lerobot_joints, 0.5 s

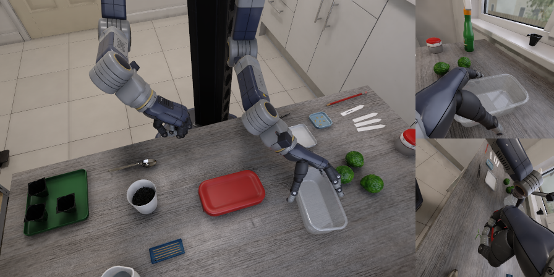R joints -24 40 -20 65 48 -87 -84, 418 160 92, 17 11 -98, -57 82 -1, 0, tips 18 38 106, 20 52 108, 6 45 63, -10 42 56, -22 42 51. L joints -33 2 64 90 -52 -59 119, 389 536 45, 53 41 -74, 53 -85 -9, 96, tips 17 12 123, 21 -110 123, 4 -104 125, -13 -103 121, -28 -101 104. Torso joints 586. Camera 756 433 649, -53 -28 -80, -46 89 -1
{"right_j1.pos": -23.7, "right_j2.pos": 40.0, "right_j3.pos": -19.6, "right_j4.pos": 64.8, "right_j5.pos": 47.8, "right_j6.pos": -86.8, "right_j7.pos": -84.2, "right_grip.pos": 0, "right_thumb_x.pos": 17.5, "right_thumb_y.pos": 38.4, "right_thumb_z.pos": 106.3, "right_index_x.pos": 19.6, "right_index_y.pos": 51.5, "right_index_z.pos": 107.7, "right_middle_x.pos": 6.3, "right_middle_y.pos": 44.8, "right_middle_z.pos": 63.1, "right_ring_x.pos": -9.9, "right_ring_y.pos": 42.0, "right_ring_z.pos": 56.4, "right_little_x.pos": -22.0, "right_little_y.pos": 41.8, "right_little_z.pos": 51.1, "left_j1.pos": -32.7, "left_j2.pos": 1.5, "left_j3.pos": 63.5, "left_j4.pos": 90.1, "left_j5.pos": -51.9, "left_j6.pos": -59.1, "left_j7.pos": 118.6, "left_grip.pos": 100, "left_thumb_x.pos": 16.8, "left_thumb_y.pos": 11.6, "left_thumb_z.pos": 122.9, "left_index_x.pos": 21.3, "left_index_y.pos": -110.0, "left_index_z.pos": 122.5, "left_middle_x.pos": 4.0, "left_middle_y.pos": -104.5, "left_middle_z.pos": 124.9, "left_ring_x.pos": -12.8, "left_ring_y.pos": -102.5, "left_ring_z.pos": 121.2, "left_little_x.pos": -27.9, "left_little_y.pos": -100.6, "left_little_z.pos": 104.1, "t1.pos": 585.6}

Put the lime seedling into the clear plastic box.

{"right_j1.pos": -19.3, "right_j2.pos": 29.5, "right_j3.pos": -19.7, "right_j4.pos": 81.4, "right_j5.pos": 44.2, "right_j6.pos": -79.2, "right_j7.pos": -90.0, "right_grip.pos": 0, "right_thumb_x.pos": 17.5, "right_thumb_y.pos": 42.2, "right_thumb_z.pos": 103.8, "right_index_x.pos": 20.2, "right_index_y.pos": 48.6, "right_index_z.pos": 105.3, "right_middle_x.pos": 6.3, "right_middle_y.pos": 44.7, "right_middle_z.pos": 63.2, "right_ring_x.pos": -10.7, "right_ring_y.pos": 42.7, "right_ring_z.pos": 55.7, "right_little_x.pos": -21.7, "right_little_y.pos": 41.8, "right_little_z.pos": 51.0, "left_j1.pos": -32.6, "left_j2.pos": 1.7, "left_j3.pos": 63.6, "left_j4.pos": 90.0, "left_j5.pos": -51.9, "left_j6.pos": -59.0, "left_j7.pos": 118.5, "left_grip.pos": 94, "left_thumb_x.pos": 15.3, "left_thumb_y.pos": 3.1, "left_thumb_z.pos": 125.0, "left_index_x.pos": 20.3, "left_index_y.pos": -102.0, "left_index_z.pos": 125.5, "left_middle_x.pos": 4.0, "left_middle_y.pos": -104.5, "left_middle_z.pos": 124.9, "left_ring_x.pos": -12.7, "left_ring_y.pos": -100.5, "left_ring_z.pos": 122.1, "left_little_x.pos": -28.0, "left_little_y.pos": -100.6, "left_little_z.pos": 104.1, "t1.pos": 585.7}
